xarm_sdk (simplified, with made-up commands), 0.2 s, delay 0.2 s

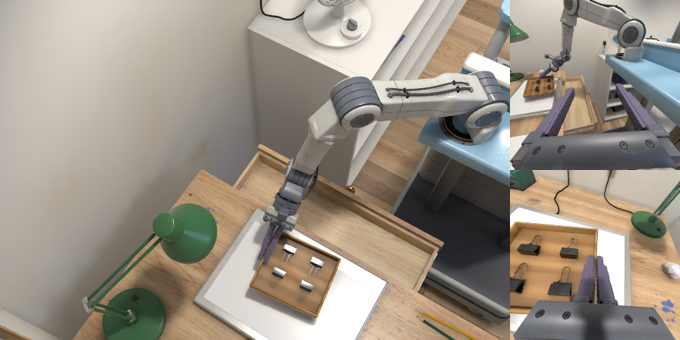R 784 -466 196, 80 5 -60, 13 -99 10, 5. L 521 78 412, -27 -95 -18, -96 25 13, 80. Camera 1153 -173 1630, -35 -28 -89, -54 84 -5
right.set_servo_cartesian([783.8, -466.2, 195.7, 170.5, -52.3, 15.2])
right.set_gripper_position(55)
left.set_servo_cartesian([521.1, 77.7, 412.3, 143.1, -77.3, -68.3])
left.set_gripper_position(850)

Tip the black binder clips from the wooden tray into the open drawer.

right.set_servo_cartesian([711.6, -471.5, 234.1, 151.1, -48.6, 47.4])
right.set_gripper_position(0)
left.set_servo_cartesian([520.9, 77.8, 412.4, 143.2, -77.3, -68.3])
